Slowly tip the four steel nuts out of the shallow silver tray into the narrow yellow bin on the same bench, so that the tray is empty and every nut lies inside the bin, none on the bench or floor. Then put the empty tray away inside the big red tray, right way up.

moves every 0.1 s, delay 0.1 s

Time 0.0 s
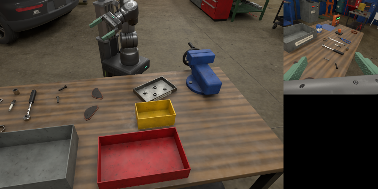C541 R441604489423531444437475573110e470549603

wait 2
R500503500499501498500
R499507500497503494500
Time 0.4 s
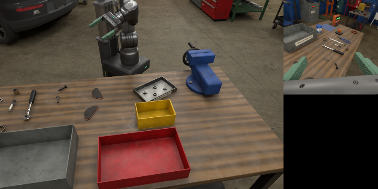C541 R441604489423531444437475573110e470549603

R498512500496505490500
R498517501494507485500
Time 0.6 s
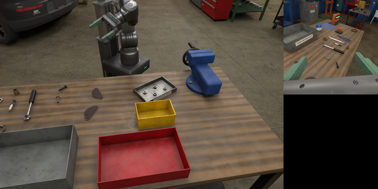C541 R440605489423533445437479575110e470549602

R498521502492510482500
R498525502491513478500
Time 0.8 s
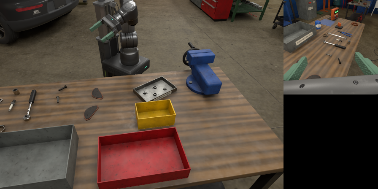C541 R440609490425539447439488579110e470549601

R500530502489516475500
R502533503488519472500
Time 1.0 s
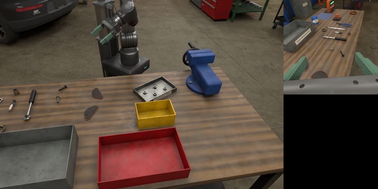C541 R439614490427548451446503584110e471548599

R504536505487523470500
R508538505486527468500
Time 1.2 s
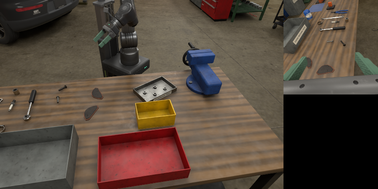C541 R439622491431558457461521590110e472548597

R512539505485531466500
R516539504485534465500
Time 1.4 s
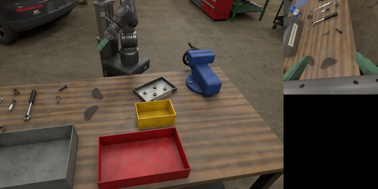C541 R441630492439570463486537592110e473547594

R520538504486538465500
R524536503486542464500
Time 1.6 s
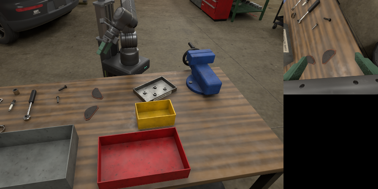C541 R444639493450580468520547586110e474547590

R528534501487546464500
R531531499490549464500
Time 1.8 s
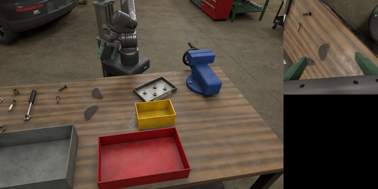C541 R449646493463589473557544569110e474546587

R533527496492551464500
R534523493494552464500
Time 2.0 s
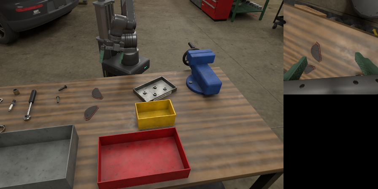C541 R457655493483596477592524530110e475546580

R535519490496553464500
R535514487499554465500
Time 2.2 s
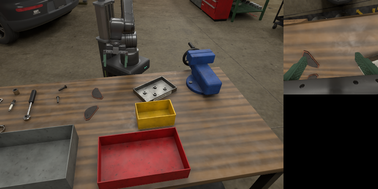C541 R463659492496597476600505501110e476546578

R533510484501553466500
R531507481503552466500
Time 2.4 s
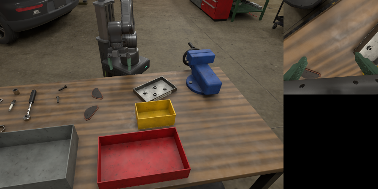C541 R470662489511596474590479461110e476546574

R527504480505550467500
R524501478506547468500
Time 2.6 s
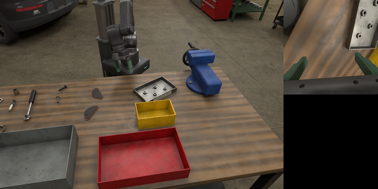C541 R477664485524592469561461431110e476546569

R521498477506544469500
R517497478507541470500
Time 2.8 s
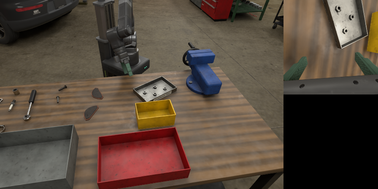C541 R482664480533587463522455414110e476546565

R513496478507538472500
R510496480507534474500
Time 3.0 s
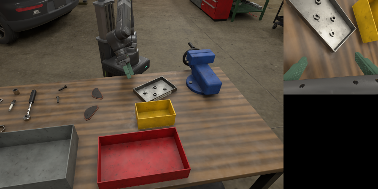C541 R486664474540580455476461411110e476547561

R507496481507530477500
R505496483506525479500
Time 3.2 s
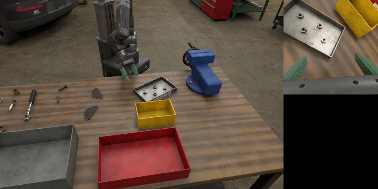C541 R488663470542576450454470416110e475547559

R504496486505521482500
R503497489504517486500
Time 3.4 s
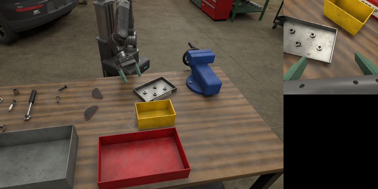C541 R489662466543572445434483426110e475547557

R502498492503513490500
R501498495502508493500
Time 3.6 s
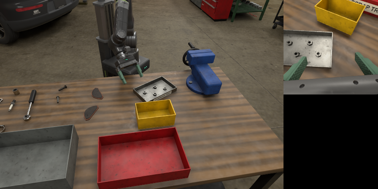C541 R490662464543569442424494436110e475547556

R500498498501504496500
hold
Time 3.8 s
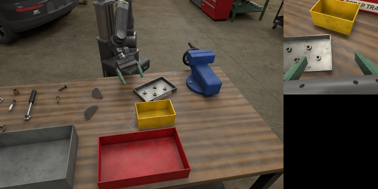C541 R490662462543568440419499441110e475548555

hold
hold
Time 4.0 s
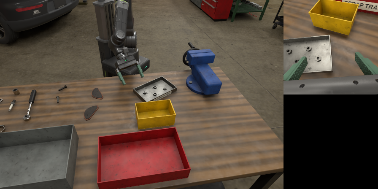C541 R490661462543567440419500442110e475548555

hold
R501499501
R502499502
hold
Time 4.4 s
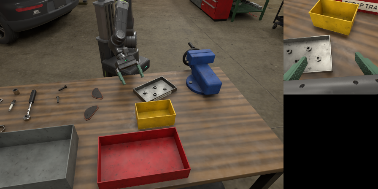C541 R490661462543567440419500442110e475548555

hold
hold
